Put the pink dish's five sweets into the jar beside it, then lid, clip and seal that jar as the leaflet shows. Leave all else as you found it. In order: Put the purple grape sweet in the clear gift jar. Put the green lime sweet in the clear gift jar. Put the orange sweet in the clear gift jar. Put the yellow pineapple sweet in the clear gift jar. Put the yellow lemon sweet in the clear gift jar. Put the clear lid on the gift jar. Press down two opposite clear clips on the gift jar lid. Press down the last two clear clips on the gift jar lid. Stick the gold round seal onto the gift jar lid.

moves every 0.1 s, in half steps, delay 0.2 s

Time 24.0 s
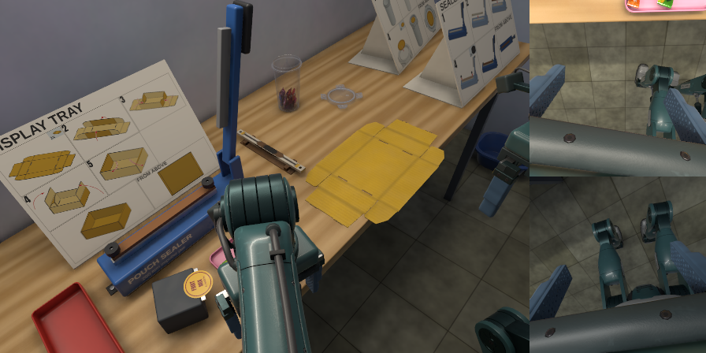C545 R585605335500600500586500551110e641561383 L493618301500600500586500551110e507570227

hold
B502500503
B507499512
B513499524
B520499536
B526499546
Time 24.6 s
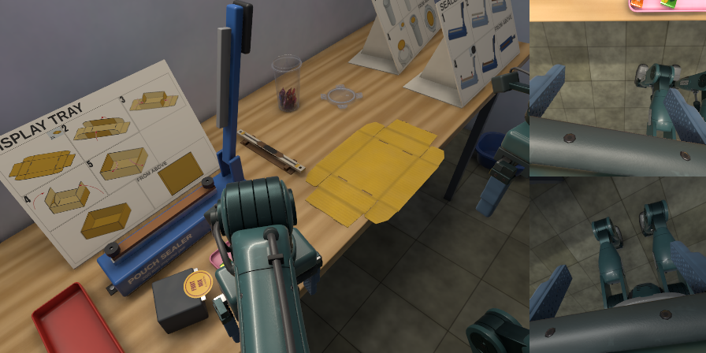C545 R582605336500600500584500554110e636561386 L492618298500600500584500554110e507570225

B532499556
B536499564
B539499570
B541499575
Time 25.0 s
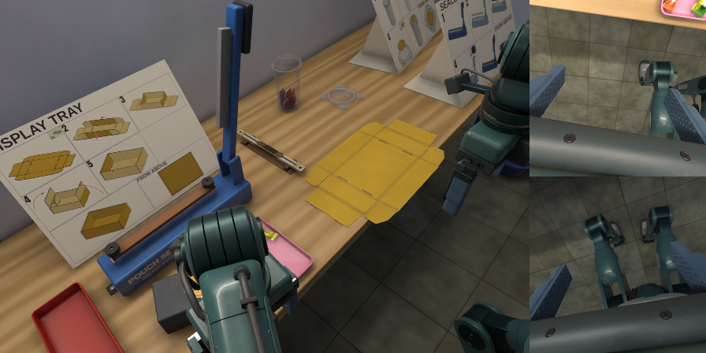C545 R567605339500600500575500567110e612561397 L483618287500600500575500567110e511570217

B543499578
B544499578
B543499576
B540499572
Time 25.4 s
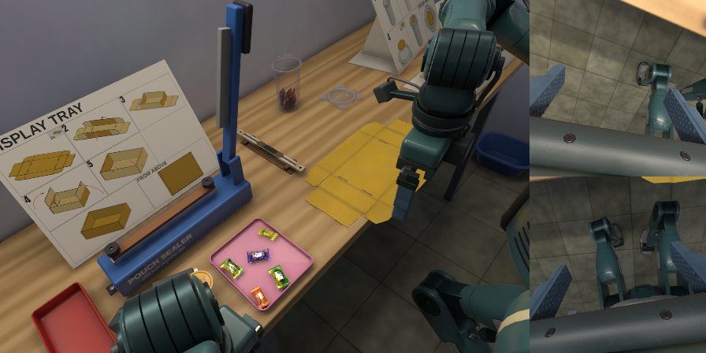C545 R545605339500600500557500582110e576561406 L476618269500600500557500582110e519570208

B537499568
B534499561
B529499552
B523498542
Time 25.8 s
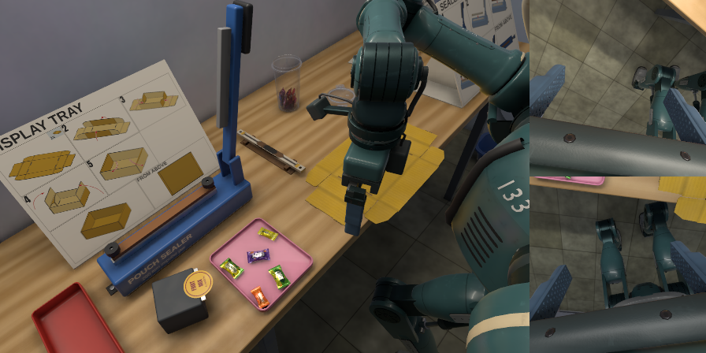C545 R526605334500600500539500592110e542561406 L472618252500600500539500592110e527570201

B517499532
B511499520
hold
hold
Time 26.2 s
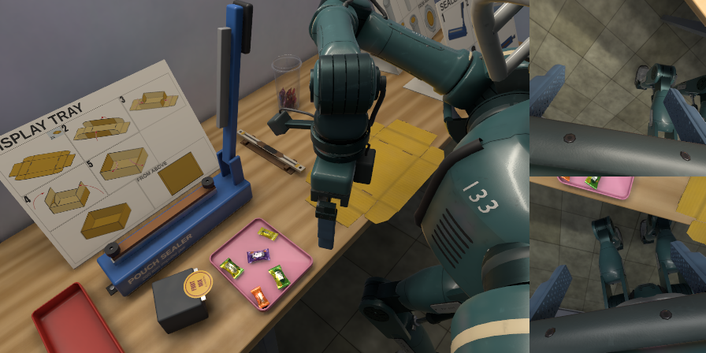C545 R517605330500600500530500596110e526561404 L472618243500600500530500596110e532570198

hold
hold
hold
hold
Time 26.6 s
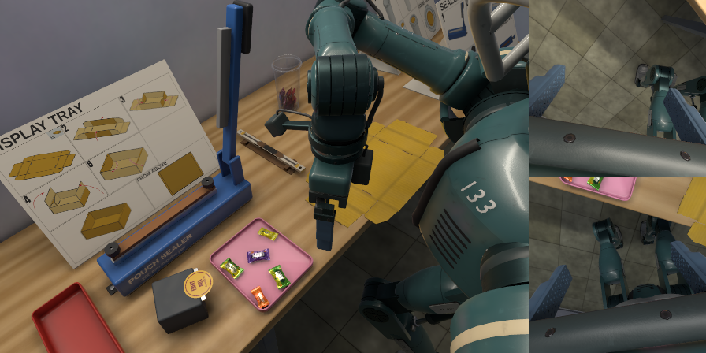C545 R517605331500600500530500596110e526561404 L472618243500600500530500596110e532570198

hold
R476500510500494500460
R448502524500488500460
R427512536500482500460
R415526539500478500460
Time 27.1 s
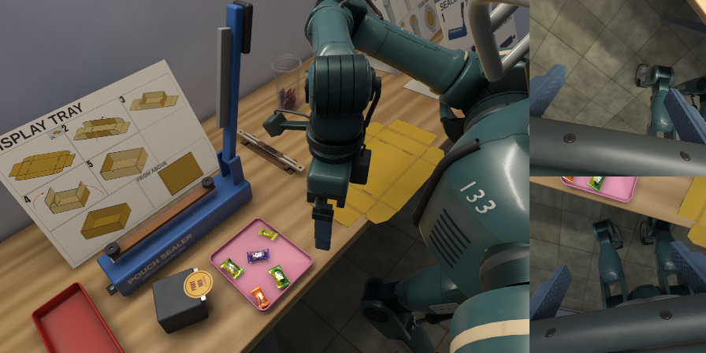C545 R513605332500600500527500596103e526563406 L472618243500600500529500596110e532570198

R415546539500478500460
R424562534501478502460
R439578528501476502500
R452590523501476502500
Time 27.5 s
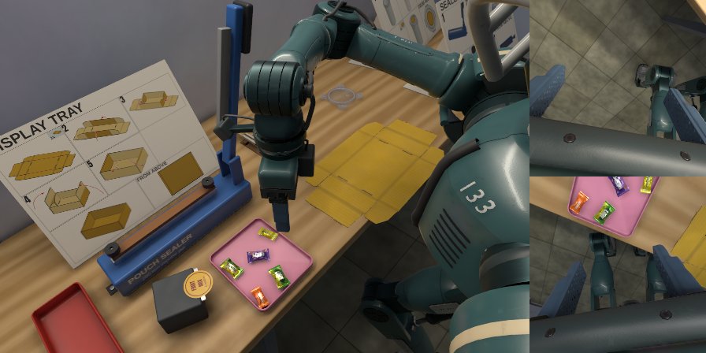C545 R496612340501600500511500599067e524572408 L472618243500600500529500596110e532570198

R463598516501476502500
R473596513501478502500
R480580509500484500500e496538501
R485556506500488500500e498520499
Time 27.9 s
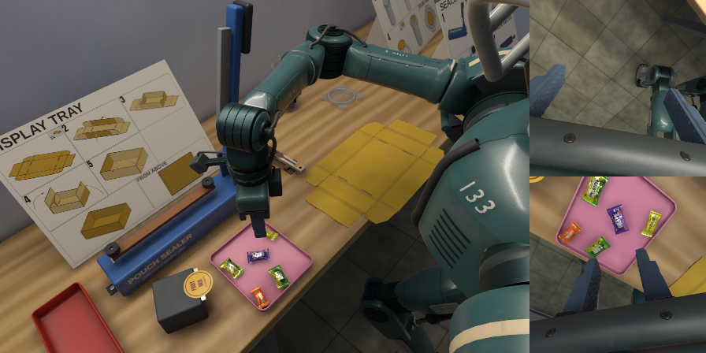C545 R486632344500600500493500600040e522583410 L472618243500600500529500596110e532570198

R492530502e501512502
hold
hold
hold
